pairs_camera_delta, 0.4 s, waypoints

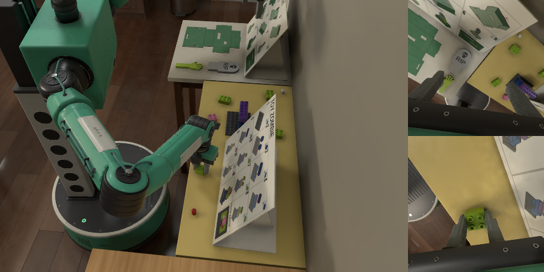R -10 114 1284, 1 66 75, 91 30 -27, 31. L 184 -499 1413, 0 66 75, 35 70 -62, 110. Camera 1061, 0 -66 -75

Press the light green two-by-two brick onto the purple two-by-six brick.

R: position x=+20 y=-51 z=-13 rotation rx=+0.1 ry=-2.0 rz=-2.2 grip=-30 | L: position x=+0 y=+0 z=+0 rotation rx=-0.1 ry=+0.0 rz=+0.0
